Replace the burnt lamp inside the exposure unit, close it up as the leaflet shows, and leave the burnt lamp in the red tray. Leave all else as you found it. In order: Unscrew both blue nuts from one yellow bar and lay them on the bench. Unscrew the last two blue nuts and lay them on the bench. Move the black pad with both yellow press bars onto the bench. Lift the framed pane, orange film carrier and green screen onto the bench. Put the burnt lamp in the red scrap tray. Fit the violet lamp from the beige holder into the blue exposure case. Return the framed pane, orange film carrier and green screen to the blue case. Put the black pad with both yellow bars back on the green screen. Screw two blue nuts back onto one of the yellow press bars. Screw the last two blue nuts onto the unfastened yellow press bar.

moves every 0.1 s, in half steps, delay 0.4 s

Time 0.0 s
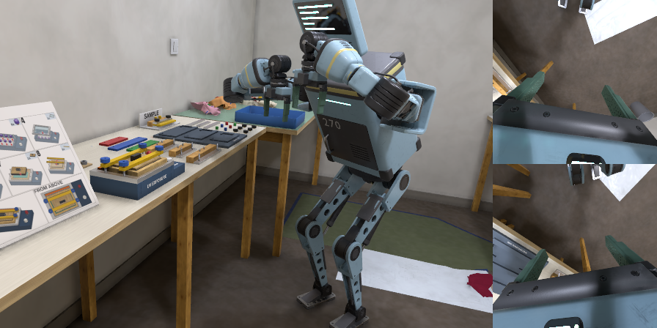C517 R534576654500600500558500418110e490556706 L555555584501600500558499418110e602534534

hold
R500494500 L500494500
R500480500e501470507 L502478501e504478502
R500464500e503450511 L502462501499500502500e505462503
R500458500e505446512 L500458500e505458503
R500468500e505456512 L500468500e505464503
R500482500e503474508 L498484499501500498500e503480499
R500496500 L498498499
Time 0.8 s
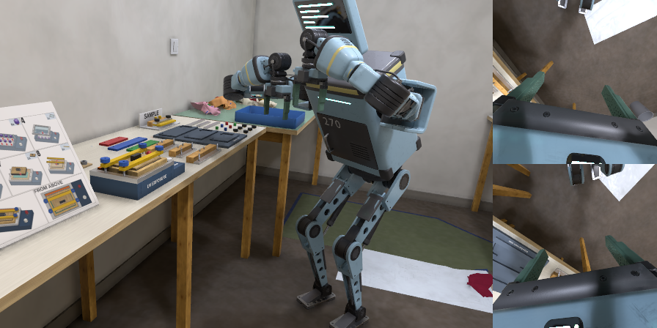C517 R534571654500600500558500418110e490550707 L555550584500600499558499418110e603530535

hold
hold
hold
hold
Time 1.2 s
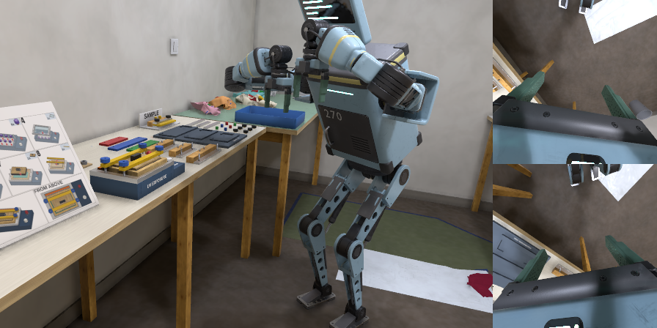C517 R534567654500600500558500418110e491543709 L555546584501600500558499419110e604525535

R484508478487514500488e501490528 L499502497500512500488e510492498
R467514451469532499476e504488554 L501506494500528500476e517484498
R442512425449546498500e506508566 L502510492500544500500e523476491
R417506405433554499484 L500512491500554500481e529466492
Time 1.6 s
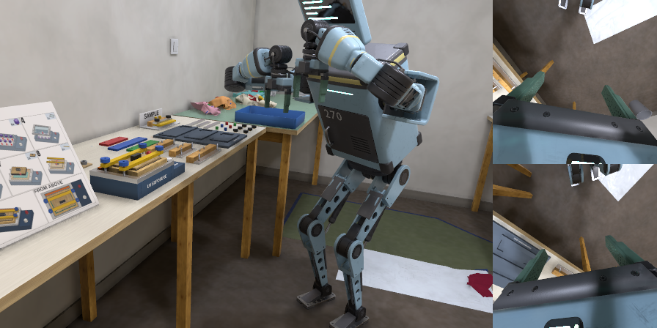C517 R534567654500600500558500418110e491543709 L555546584501600500558499418110e603525535

R396492405427554505500 L499512488500558500500e530462495
R383476417429548510488 L499512488500558500488e529462497
R376460431431542516500 L499512488500558500500e526468498
R374444443433536521488 L501510489500558500488e515488497
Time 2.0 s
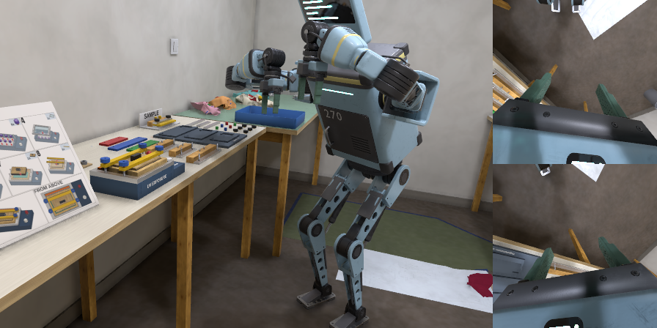C517 R522569639495594466529468410074e492545721 L555548583501600500530499405074e608519534

R377430459433530528500 L502512488500560500500e509512491
R383412469431524536496 L500514487500562500496e503524490
R400394475431514545500 L500516487500568500500e504516493
R424380481432506553500 L500516487500572500500e513502493
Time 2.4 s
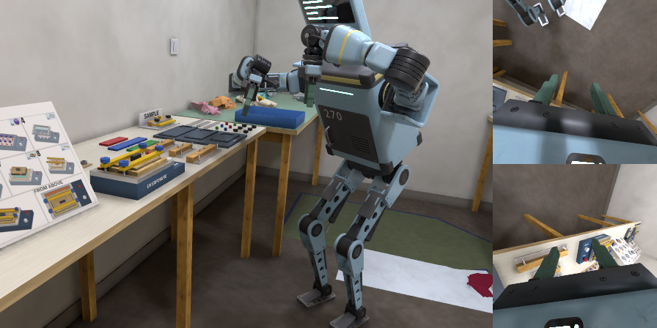C517 R496561623469564430509428431050e495552732 L555551580501600500486500401050e613514533

R466368487432494557500 L501516485500576500500e513504493
R508366489433482560500 L500518482500582500500e506518492
R556384484436462541500 L499518484500586500500e506526489
R597408478442440517500 L500518482500588500500e505524491
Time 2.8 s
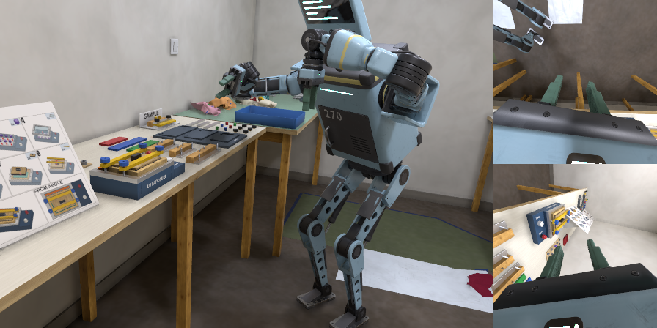C517 R474539617448509415530409472046e498560736 L555554577501600500439500421046e615517531

R621424484449430507500 L502518483500582500500
R633436492460428508500 L501516485499576502500e507512495
R640452499469430516500 L499514488499570502500e511496497
R645466503479434523500 L501512489500564500500e508498497
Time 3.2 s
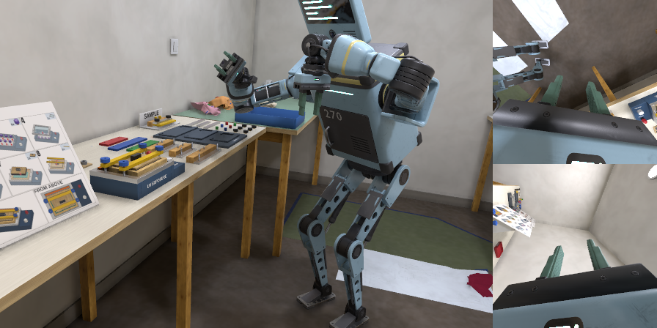C517 R484514613478456413554420526046e501575728 L555558574501600500403501474046e616521529

R646488506489438530500 L502514488500558500500
R647510504497440537500e476464467 L499514488500554500500
R645528508504442540500 L498510490499552502500
R641546510510444546500 L500510491499552502500
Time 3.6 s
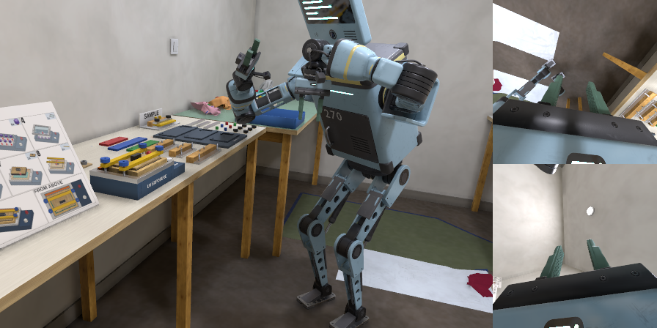C517 R514503612526438426537436568046e502580716 L556561571501600500404501528046e618522528

R632566515513446554500 L503512490500550500500
R620586517516450560500 L501510489500546500500
R591612520518460570500 L500508491500538500500e505502498
R560634522517468581500 L500506496498530499500
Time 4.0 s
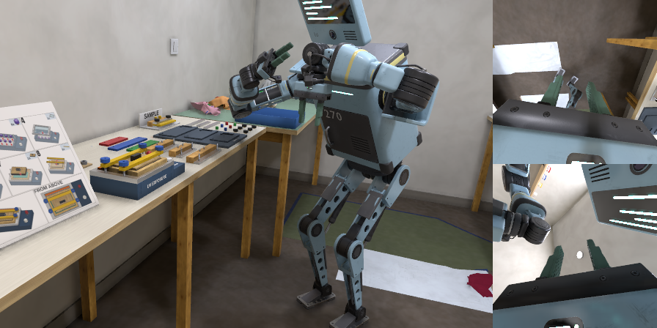C517 R546508613571453447522443579046e496570709 L556564568500600500423500564046e619526527

R524648515517476588500 L500506496498528499500
R494652503515484593500e493418474 L500508496500528500500
R461642493511488596500 L499506493501528503500
R435628491511488596500 L501506494499530502500
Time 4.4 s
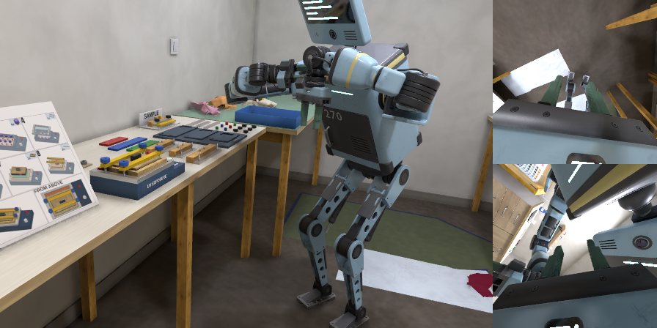C517 R567532617596503471526446580046e492554703 L556566566501600500446501584046e620528527

R412606491513488597500 L501508494500536500500
R398578492517490597500 L499508493500540500500
R396540484520492596500 L501510489500548500500
R404506472521492590500 L502514488500556500500
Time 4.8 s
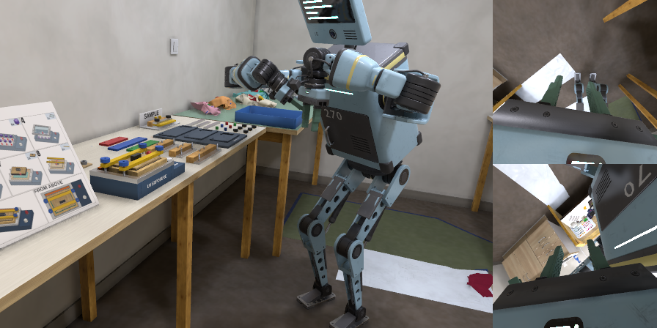C517 R559563617572568484550466579046e491536696 L556567565500600500466500594046e620529526

R451486461512494560500 L501512489500550500500
R503480454501496523500 L499508493500538500500
R518488469497498505500 L499504497500522500500e503498499
hold
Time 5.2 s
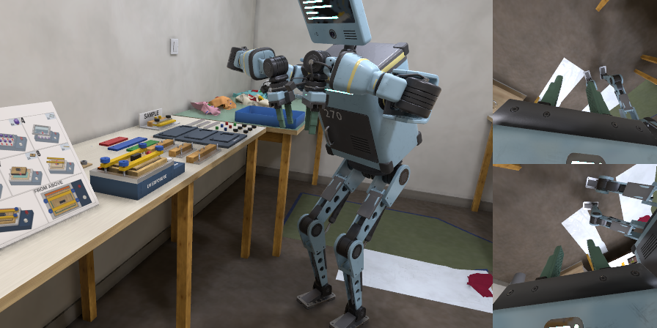C517 R537574613511599500559494580046e498516682 L556570563500600500503500600046e621532526

hold
hold
hold
B503502498
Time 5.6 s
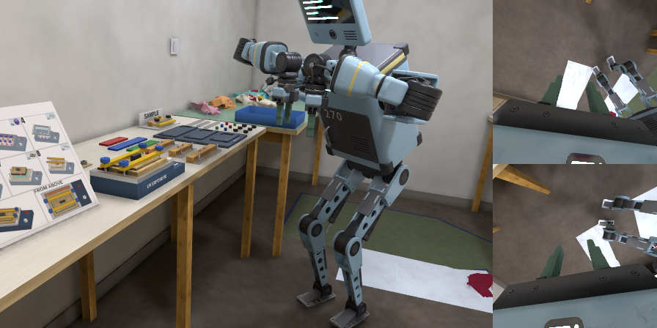C517 R538571607500600500558500581046e502512675 L556571562500600500521500598046e622533525

B508505494
B514508490
L497502496500500500500 B520512485
B527515481
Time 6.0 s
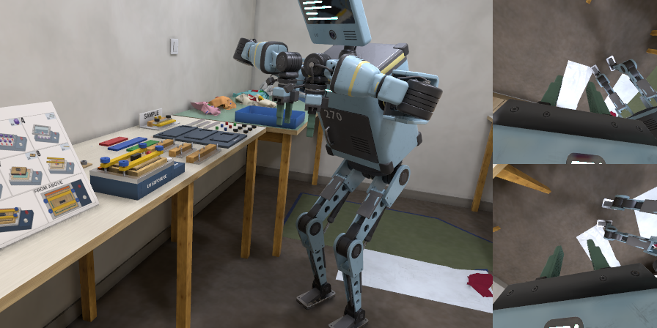C517 R538571607500600500559500581046e502512674 L555571562500600500521500598046e621533525

R499500497 L499502497 B532518477
B537521473
B542524470
B546526467
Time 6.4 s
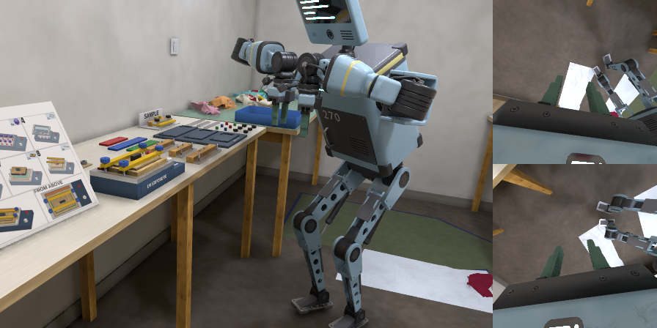C517 R531571602500600500562500579046e498512671 L547571556500600500525500597046e611533516

B550527464
B554529461
B557531459
B559532457
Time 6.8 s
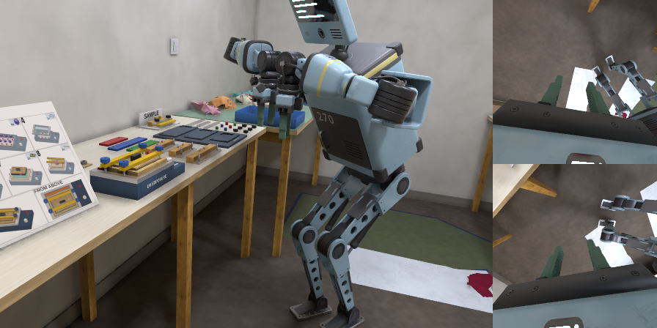C517 R517571592500600500569500573046e490512664 L528571545500600500534500594046e588533499

B560533456
B561533456
B562534456
B562534455
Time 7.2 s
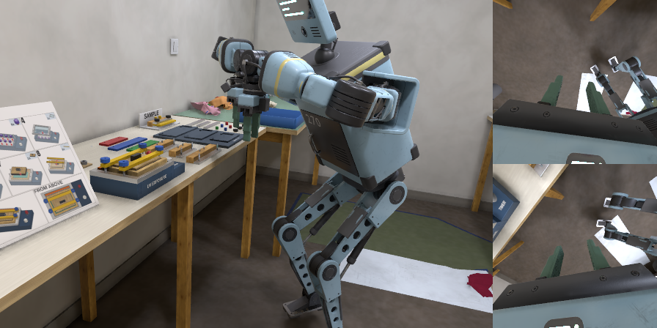C517 R495571580500600500577500563046e478512655 L501571533500600500546500589046e554533480

B561533456
B560532457
B558531459
B554530460
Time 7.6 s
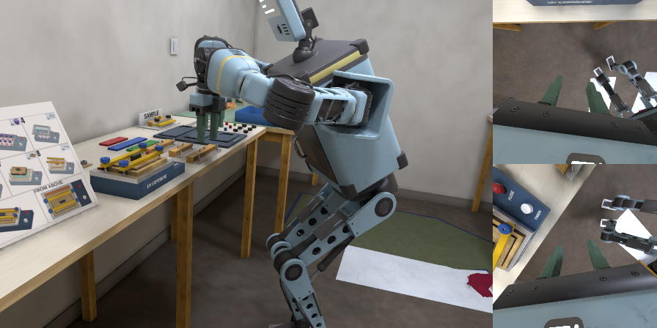C517 R470571571500600500585500552046e463512648 L469571523500600500558500582046e515533464

B551528463
B548526466
B543524469
B538522472
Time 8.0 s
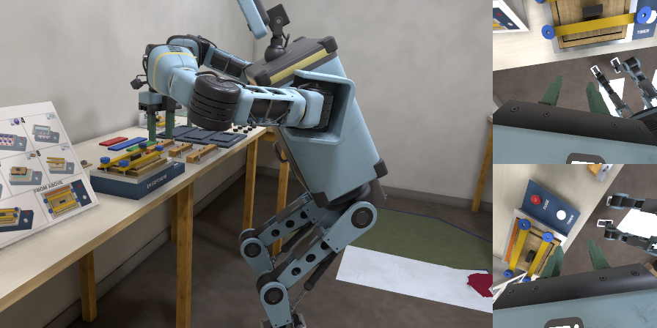C517 R445571566500600500591500541046e449512643 L438571519500600500568500574046e476533454

B533519475
B528516479
B522513484
B516510488
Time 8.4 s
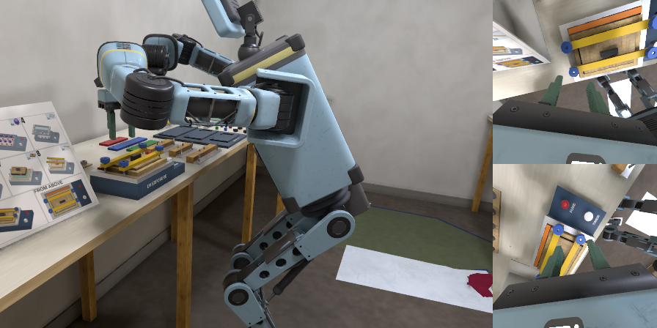C517 R425571564500600500595500530046e438512640 L412571518500600500575500566046e446533449

B510506492
B505502497
hold
hold
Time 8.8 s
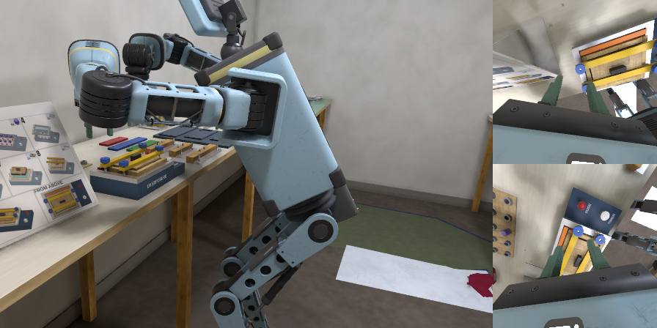C517 R416571564500600500597500526046e432512640 L401571518500600500578500562046e430533448

hold
hold
hold
hold
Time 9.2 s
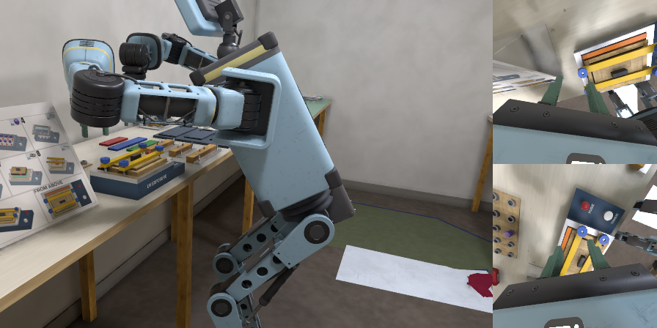C517 R416571564500600500597500526046e431512640 L401571519500600500578500562046e428533448

hold
R505520503500500500496 L505522503500506500497
R511542506500500500491 L511544506500514500491
R514560507 L513562509500520500500
R515564506500500500497 L515568510500520500497
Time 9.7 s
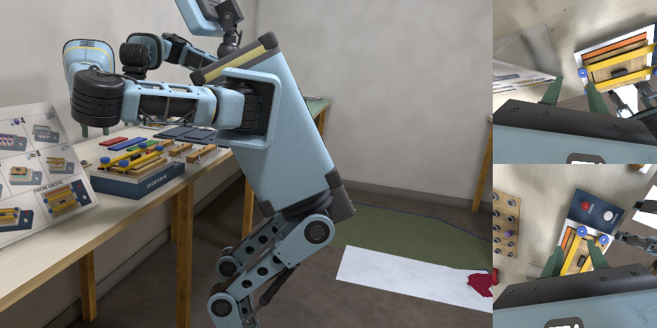C517 R415571564500600500597500526046e431512640 L401571519500600500578500562046e428533448

R513554505 L514558507500518500500
R509538505 L511542506500514500500
R504524505 L507526504500508500500
R505520503500490500483 L505520503500496500483
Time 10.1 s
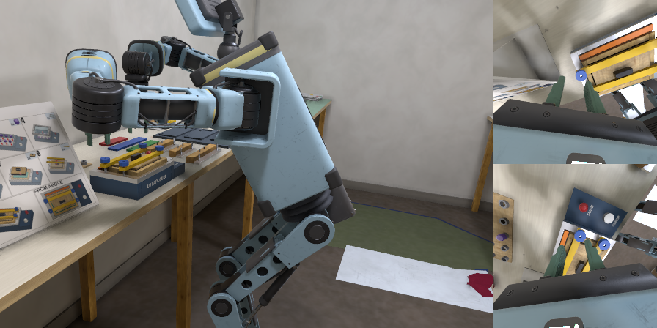C517 R418581565500600500597500526034e429518641 L403581520500600500585500553034e428540448

R505520503501450498500 L505520503499452497500e499502502
R497522501501408498500 L496522498499406497500e500502500
R496522500501386498500 L495522497501388498500e501506498
R496522500501382498500 L495522497501382498500e501508498
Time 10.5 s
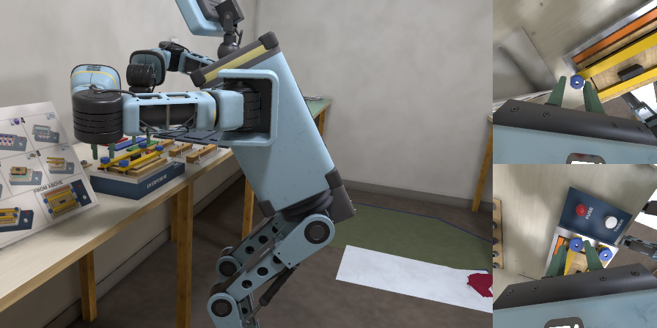C517 R420586566499600500596501529019e429520641 L406588521499600501588500547020e428542448

R496522500501382498500 L497522496501382498500e502508496
R494522499501382498500 L497522496501382498500e502508496
R495522497501382498500 L497522496502382496500e502508496
R495522497501382498500 L497522496502382496500e502508496
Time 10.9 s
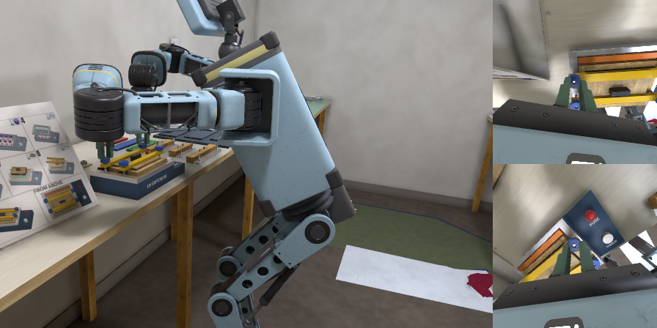C517 R420586566499600500557501582017e428523642 L406588522499600500541500591017e428541448

R495522497501382498500e496516495 L497522496502382496500e502508496
R494522495501382498500e496518495 L497522496502382496500
R496522495501382498500e496518495 L500522496501382498500
R498520495501382498500 L500522496501382498500
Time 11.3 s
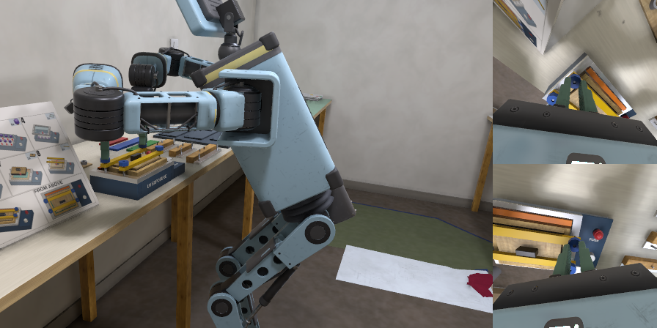C517 R420586567500600500462500592016e428526643 L406587522499600500445499583016e428541448

R498520495501382498500 L500522496502382496500
R498520495501382498500 L500522496502382496500
R500520496499382497500e497518501 L500522496499382497500
R500520496499382497500e497516501 L501522498499382497500e499504502
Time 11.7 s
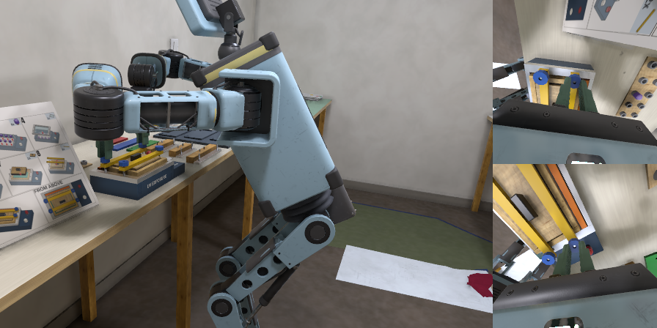C517 R420586567500600500408500539016e428528643 L405587522499600500402499521016e428540448

R500520496499382497500e498516499 L501522498501382498500e502504496
R500520496501382498500 L501522498501382498500e502506496
R500520496501382498500 L501522498501382498500e501508498
R500520496500382496500 L501522498501382498500e501508498
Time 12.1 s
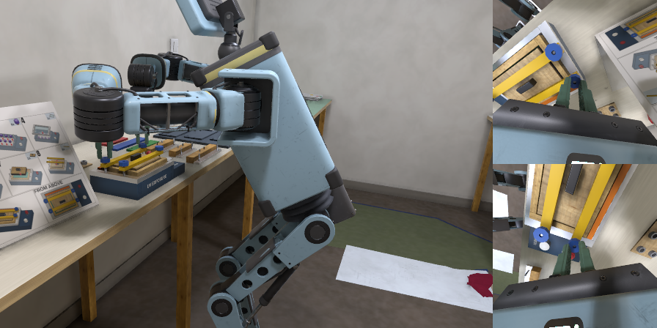C517 R420586567499600500412499453016e427530643 L405587521499600500422500437016e428541448

R500520496500382496500 L500522500502382496500e501508498
R500520496501382498500 L500522500502382496500
R499520497501382498500 L500522500501382498500
R499520497502382496500 L500522500501382498500
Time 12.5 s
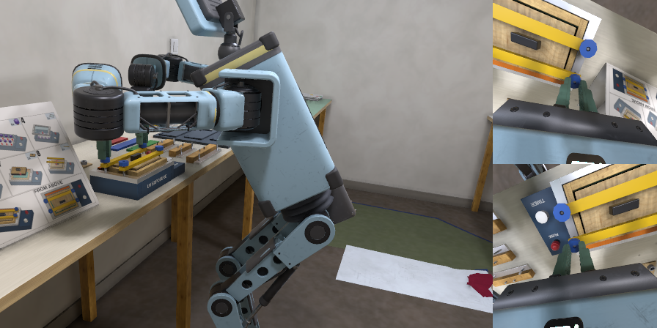C517 R420586567499600500491500400016e427531643 L405587521499600500511500401016e428540448

R499520497501382498500e496512498 L500522500503384499500e503506499
R499520497501390498500e499510497 L498522499503392499500e502504496
R499520497501432498500e498508495 L498522499503432499500
R499520497501476498500e498510495 L498522499501474498500
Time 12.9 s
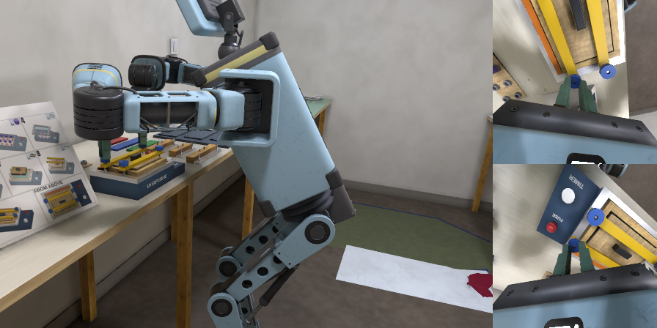C517 R420586567500600500572500431016e427534643 L406587521499600499584500446017e428541448

hold
hold
R499508497 L498508499
R499496497500508500508 L498498499500508500507
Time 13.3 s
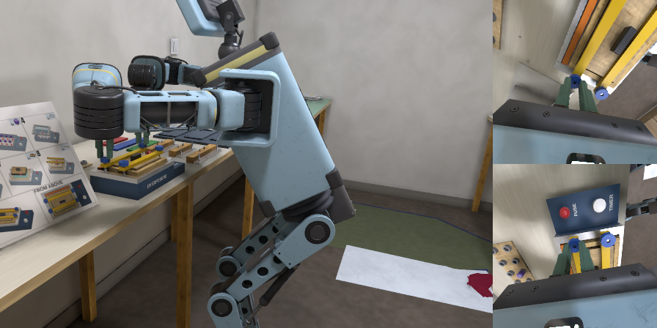C517 R420586567500600500597500476016e427534643 L406587521500600500600500495017e428540448

R499490497500548500500 L498490499499550502500
R500486500500592500511 L500484500501592503511
R500488500500612500500e503480504 L502488501500612500500
R500492500501616503500 L500492500500616500500
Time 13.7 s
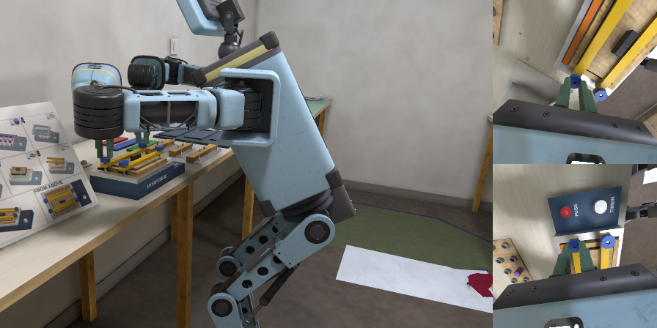C517 R420586566500600500596500473022e427534643 L406587521501600500600499493022e428540448

R500494500502616501500 L497494501500616500500e499494502
R500494500500616500500 L500496500499616502500
R500498500499616502500 L500498500499616502500
R500500500499616502500e502486501 L500500500498616499500
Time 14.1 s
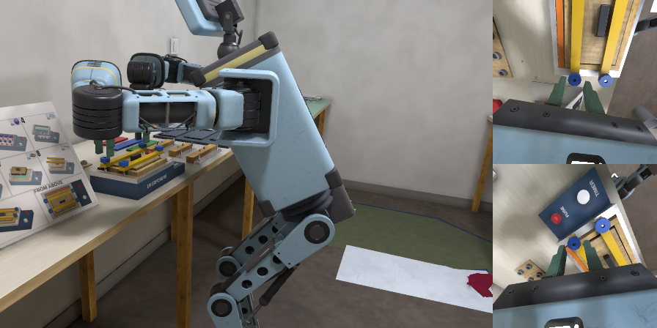C517 R420584566500600500549500413033e427530643 L406584521500600500566500424033e428540448

R500502500500616500500 L500502500498616499500
R500502500500616500500 L500502500500614500500e500500500
R500500500500616500500 L500502500500614500500
R500500500500616500500e504480497 L500500500499616502500
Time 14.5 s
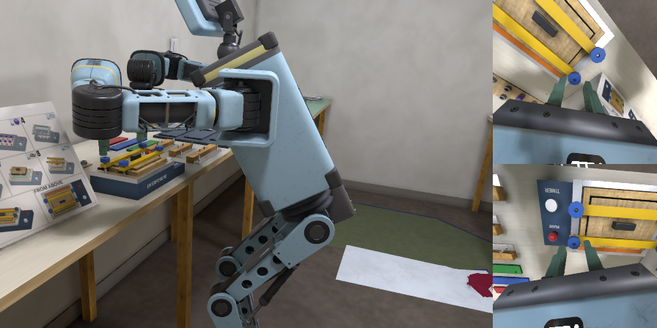C517 R420583566500600500474500403033e428527643 L405584521500600500494500400033e428540448

R500502500502616501500 L500500500499616502500
R500500500501616503500 L500500500500616500500e501502498
R500500500499616502500 L500502500500616500500
R500500500500616500500 L500502500499616502500
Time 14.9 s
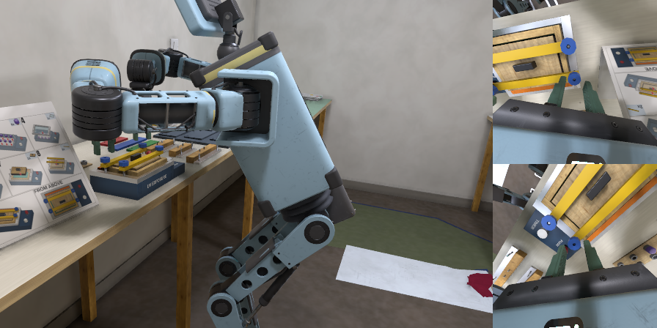C517 R420583566500600500409500459033e428524642 L405584521500600500419500441033e428541448

R499502502500616500500 L500502500499616502500e500500500
R500500500501616503500 L500500500499616502500
R500500500502616501500e505478496 L500500500500616500500
R500500500500614500500 L500500500500616500500
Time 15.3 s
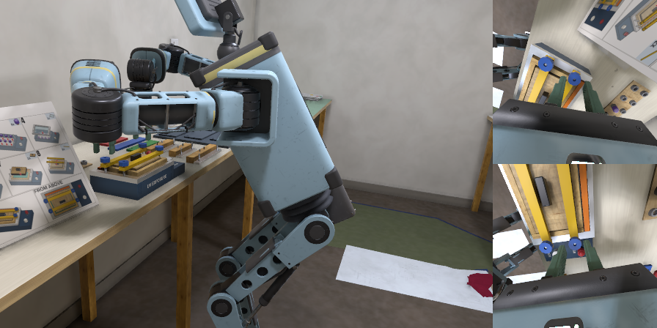C517 R420583566500600500411500545033e429521642 L406584521500600500403500526033e428542448

R500500500499616502500 L500500500499616502500
R500500500502616501500e507474495 L500500500499616502500e500498500
R500500500500616500500 L500500500500616500500
R500500500500616500500 L501500498500616500500
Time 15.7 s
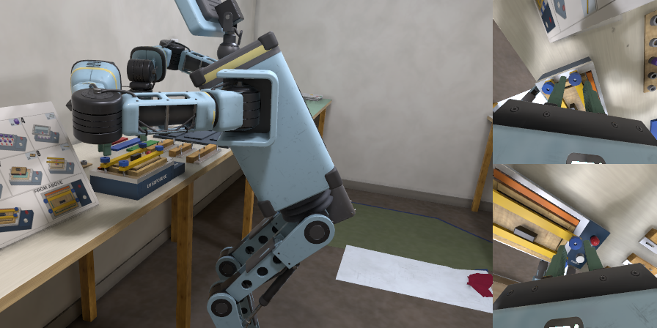C517 R420583566500600500479500598033e430516641 L405584521500600500460500592033e428542448

R500500500502616501500 L500502500499616502500e501500498
R500500500502608501500 L500502500499606502500
R500500500500566500500 L500500500500566500500
R500502500500522500500
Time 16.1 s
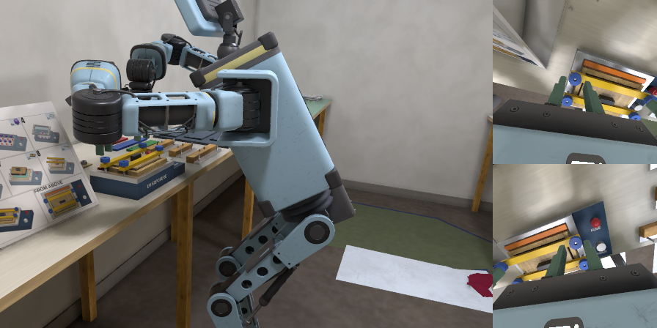C517 R420583566500600500571500571033e431512641 L406584521500600500555499583033e428543448

L500500500500504500500
hold
hold
R502512501 L500512500
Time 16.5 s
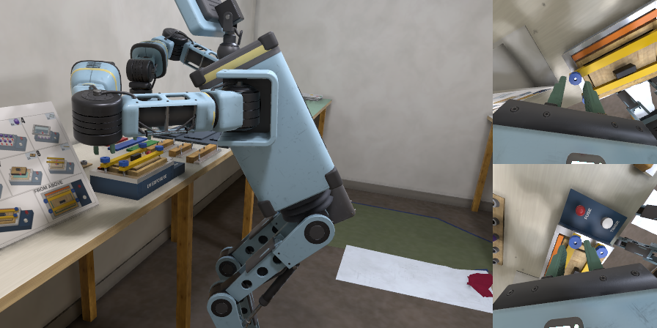C517 R420583566500600500597500526033e432508639 L405584521500600500589500545033e428543448

R502524501 L500524500
R500526500500502500500 L500526500
R500520500 L499520502
R500514500 L499514502
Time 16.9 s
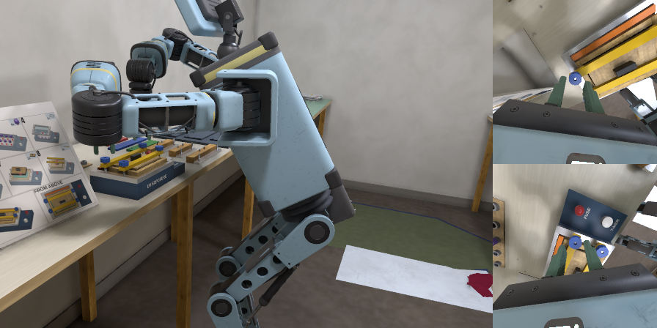C517 R420583566500600500597500526033e432509639 L405584521500600500589500545033e428543448

R499510502 L500508500
L500504500
R500502500500492500485e501496498 L500502500500492500485
R501500498500450500500e499502502 L500500500500452500500
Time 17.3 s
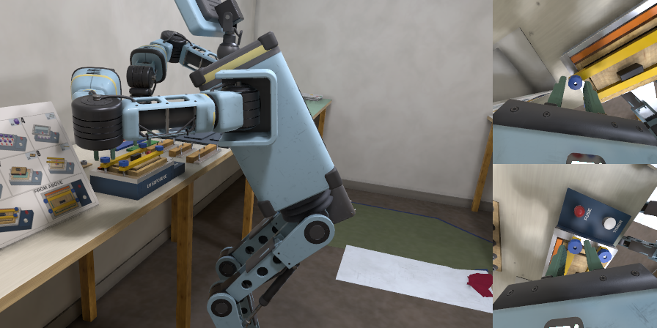C517 R420588566500600500597500525033e431511639 L406589521500600500589500545033e428546448

R501498498498406499500 L500500500500408500500
R500498500498388499500 L498500499500388500500e499498502
R500498500498384499500 L498500499500384500500
R500498500498384499500 L498500499500384500500
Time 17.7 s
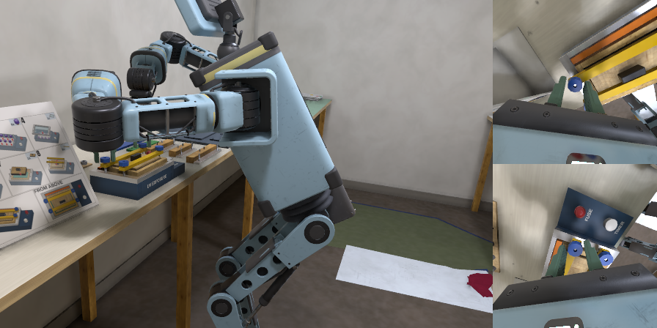C517 R420589567500600500595500533026e431512639 L406590521500600500586500551026e428546448

R501498498500384500490e496514503 L498500499501384498490e500498500
R501498498500384500500 L498500499501384498500
R499498497499384497500 L498500499500384500500
R501498498499384497500e497512501 L498500499500384500500
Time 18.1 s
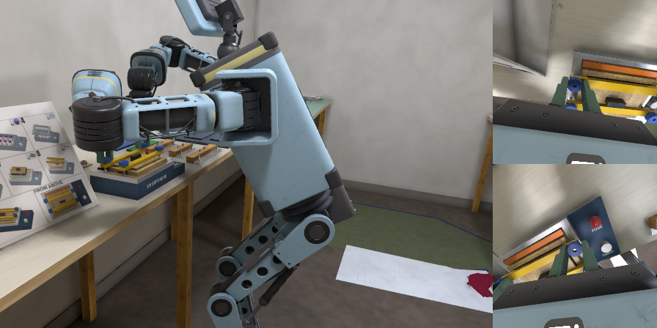C517 R420589567500600500538500592025e430517641 L406590521500600500519500598026e428546448

R499498497498384499500 L498500499500382500500
R499498497498384499500 L498500499500382500500e500496500
R499498497498384499500 L498500499502384501500
R501498498499384497500 L498500499502384501500
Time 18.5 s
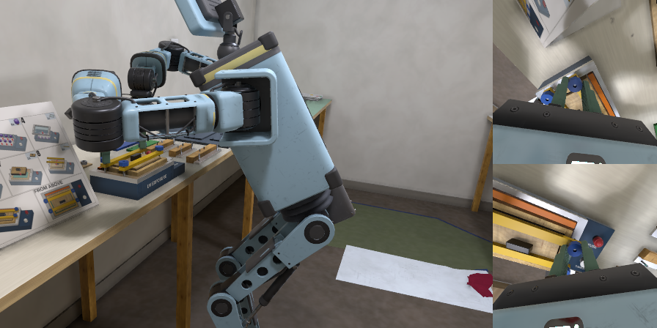C517 R420589567500600501452500588025e429520641 L406590522500600500436500577026e428546448

R501498498499384497500 L498500499502384501500
R501498498499384497500e502510501 L498500499500384500500e500500500
R501498498499384497500 L498500499501384498500
R501500498499384497500 L498500499503384499500e501496498
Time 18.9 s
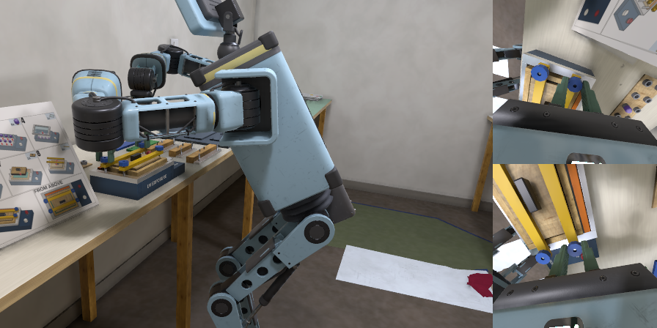C517 R420589567499600501402499518025e428524642 L406590522500600500400500498026e428546448

R501498498499384497500 L498500499502384501500
R501498498501384498500e498506499 L500500500502384501500
R501498498501384498500 L500500500502384501500
R501498498501384498500 L500500500503384499500
